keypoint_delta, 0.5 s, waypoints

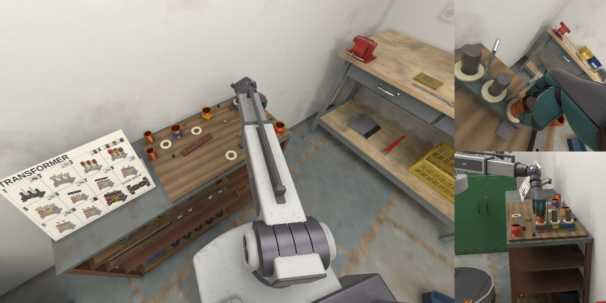R 149 728 783, 0 100 0, 78 0 63, 36, tips 15 18 122, 21 68 123, 4 70 123, -12 62 120, -28 63 108. Base. Camera 837, 0 82 57, 100 0 0

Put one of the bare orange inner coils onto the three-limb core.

R500501499492500492508500506t500494500i500508500m500508500r500507500l500507500 B500500500
